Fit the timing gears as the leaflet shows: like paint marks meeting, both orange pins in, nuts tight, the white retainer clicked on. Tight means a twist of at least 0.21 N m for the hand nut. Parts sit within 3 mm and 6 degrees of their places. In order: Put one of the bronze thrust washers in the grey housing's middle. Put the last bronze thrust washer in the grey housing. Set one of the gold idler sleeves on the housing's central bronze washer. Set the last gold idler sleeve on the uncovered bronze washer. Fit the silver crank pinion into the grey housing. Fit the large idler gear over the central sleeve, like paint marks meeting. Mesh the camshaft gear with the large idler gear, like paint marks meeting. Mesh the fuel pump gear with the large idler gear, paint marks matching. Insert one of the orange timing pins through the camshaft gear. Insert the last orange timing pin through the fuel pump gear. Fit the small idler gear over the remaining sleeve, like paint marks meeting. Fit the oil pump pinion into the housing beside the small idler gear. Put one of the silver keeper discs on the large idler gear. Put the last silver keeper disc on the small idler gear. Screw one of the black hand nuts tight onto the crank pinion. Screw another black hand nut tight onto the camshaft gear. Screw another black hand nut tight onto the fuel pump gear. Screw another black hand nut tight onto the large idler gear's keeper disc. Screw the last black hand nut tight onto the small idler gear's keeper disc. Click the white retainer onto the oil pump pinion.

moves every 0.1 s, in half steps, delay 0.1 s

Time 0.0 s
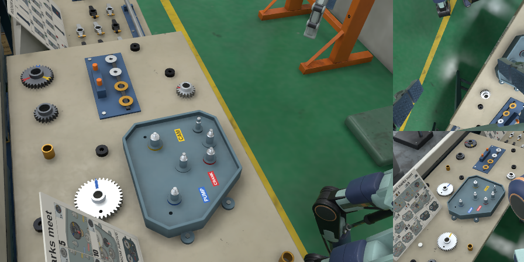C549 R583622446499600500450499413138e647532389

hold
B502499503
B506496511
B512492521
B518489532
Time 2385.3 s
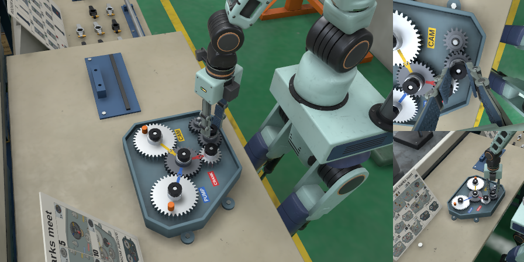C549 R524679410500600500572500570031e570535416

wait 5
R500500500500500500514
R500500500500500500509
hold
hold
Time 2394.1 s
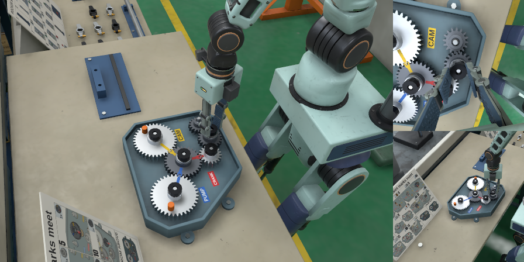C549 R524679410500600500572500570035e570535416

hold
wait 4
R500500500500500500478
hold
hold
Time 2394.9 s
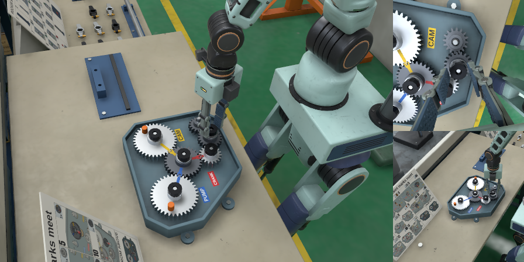C549 R524679410500600500572500570035e570535416

hold
hold
hold
hold
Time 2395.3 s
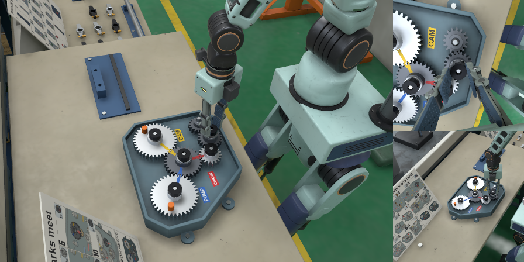C549 R524679410500600500572500570031e570535416

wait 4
R500500500500500500515
R500500500500500500509
hold
hold
hold
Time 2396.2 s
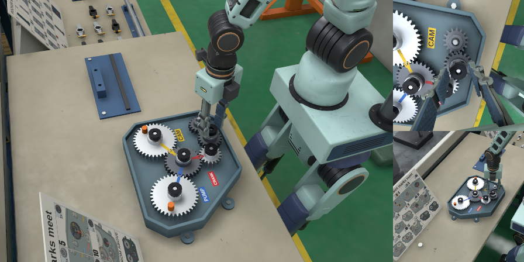C549 R524679410500600500572500570040e570535416

hold
hold
hold
R500500500500500500478
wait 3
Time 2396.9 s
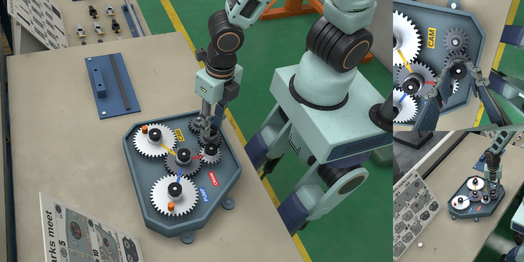C549 R524679410500600500572500570032e570535416

hold
hold
hold
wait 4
R500500500500500500514
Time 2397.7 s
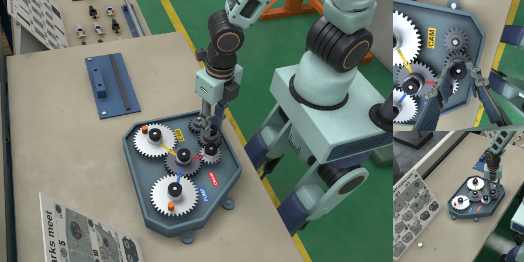C549 R524679410500600500572500570031e570535416

R500500500500500500509
hold
hold
hold
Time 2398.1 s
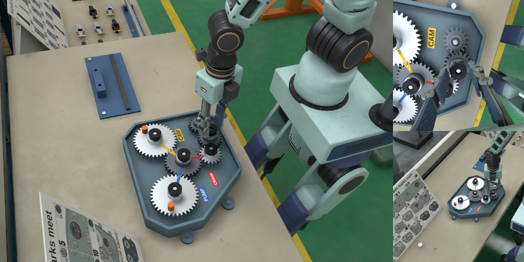C549 R524679410500600500572500570041e570535416

hold
hold
hold
R500500500500500500478
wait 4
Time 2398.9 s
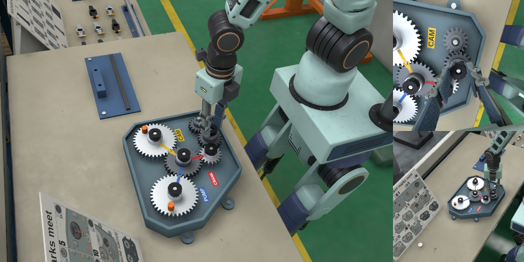C549 R524679410500600500572500570032e570535416

hold
hold
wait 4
R500500500500500500514
R500500500500500500509
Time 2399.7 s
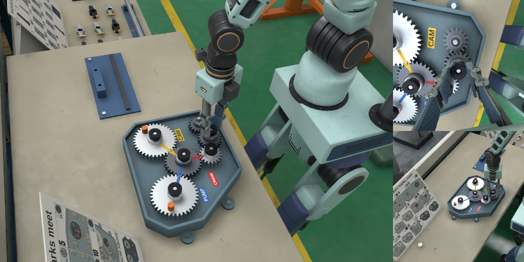C549 R524679410500600500572500570031e570535416

hold
hold
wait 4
R500500500500500500478
hold
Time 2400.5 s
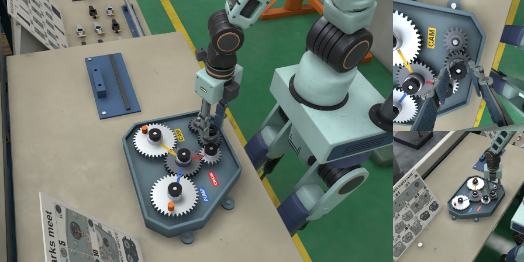C549 R524679410500600500572500570040e570535416

hold
hold
hold
hold
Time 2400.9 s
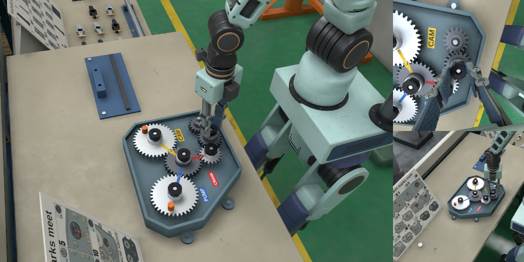C549 R524679410500600500572500570032e570535416

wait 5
R500500500500500500515
R500500500500500500509
hold
hold
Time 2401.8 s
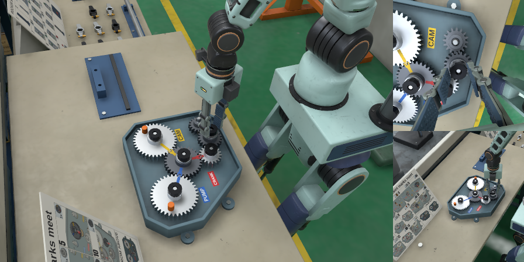C549 R524679410500600500572500570041e570535416

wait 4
R500500500500500500478
hold
hold
hold
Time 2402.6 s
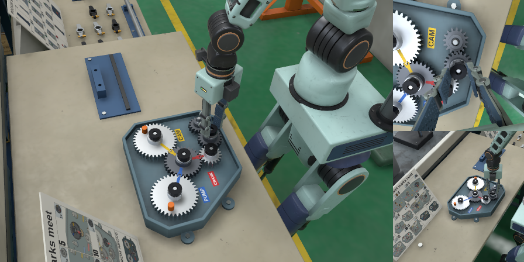C549 R524679410500600500572500570032e570535416

hold
hold
hold
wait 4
R500500500500500500515
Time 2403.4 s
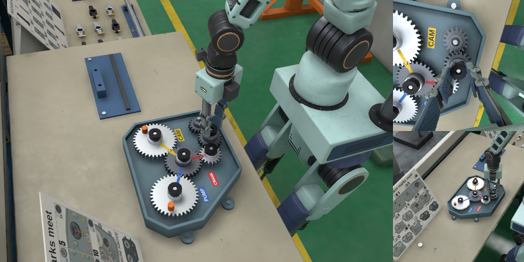C549 R524679410500600500572500570031e570535416

R500500500500500500509
hold
hold
hold
